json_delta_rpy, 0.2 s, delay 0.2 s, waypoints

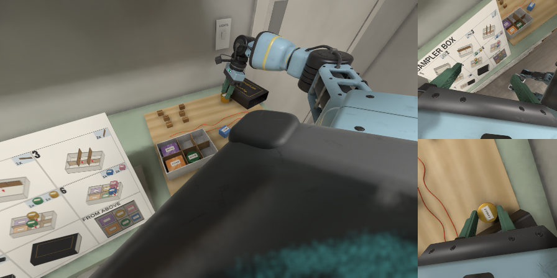R 494 -607 953, 17 25 -95, 83 -56 0, 42. L 328 146 1232, 41 -45 -80, -90 -32 -28, 110. Base. Head -49 49. Camera 129 -59 1376, 43 -50 -76, -76 -65 0

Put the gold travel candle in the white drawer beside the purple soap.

{"right": {"position": {"x": -0.5, "y": 2.2, "z": 28.0}, "rotation": {"roll": 0.1, "pitch": -0.2, "yaw": -0.6}, "grip": 0.36}, "left": {"position": {"x": -0.2, "y": -0.4, "z": 0.1}, "rotation": {"roll": 0.1, "pitch": 0.2, "yaw": 0.0}}, "base": {"forward": 0.3, "left": 0.3, "turn_left": 0.0}}
